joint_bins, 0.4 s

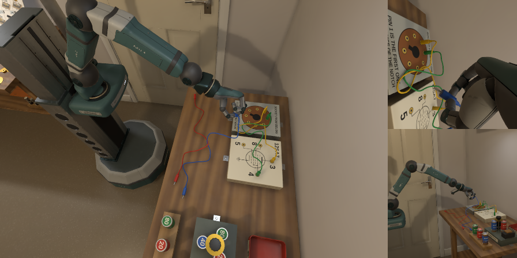R joints 10 27 95 0 -46, 735 -130 952, 38 -50 -78, 89 43 15, 0, tips 17 34 106, 19 53 109, 7 45 63. Torso joints 491. Base. Camera 675 -560 1556, -13 50 -85, 98 17 -5

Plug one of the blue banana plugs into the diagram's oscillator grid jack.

136 168 102 89 76 0 128 128 128 128 128 128 128 128 128 128 128 128 128
